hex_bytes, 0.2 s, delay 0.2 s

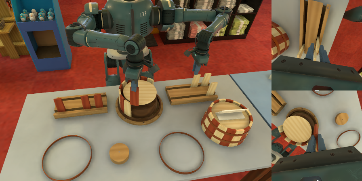R 2 568 597, 0 100 1, -26 0 -97, 10. L 342 670 840, 0 100 -1, -11 1 99, 19. Base. Camera 830, 1 70 71, 100 -1 0

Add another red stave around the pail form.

803800968800800800FFF7E08078027FD7FC7F3D41800800800
